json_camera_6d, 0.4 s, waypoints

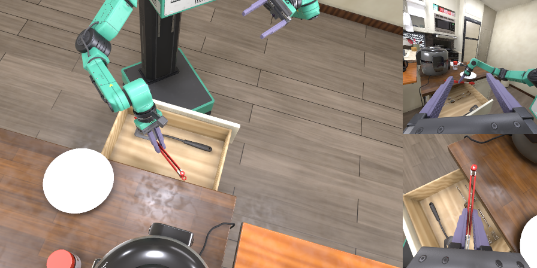R -137 45 1132, 20 72 66, -76 54 -37, 11. L 167 -342 1054, -77 56 -30, -60 -79 7, 80. Camera 1912, 13 -43 -89
{"right": {"position": [-0.137, 0.045, 1.132], "rotation": [0.623, 0.426, -0.656, -0.756, 0.543, -0.365], "gripper": 0.011}, "left": {"position": [0.167, -0.342, 1.054], "rotation": [0.199, -0.235, -0.951, -0.603, -0.795, 0.070], "gripper": 0.080}}

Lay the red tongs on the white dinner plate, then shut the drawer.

{"right": {"position": [-0.258, 0.079, 1.075], "rotation": [0.275, 0.565, -0.778, -0.961, 0.168, -0.218], "gripper": 0.006}, "left": {"position": [0.166, -0.342, 1.054], "rotation": [0.199, -0.235, -0.951, -0.603, -0.794, 0.070], "gripper": 0.080}}
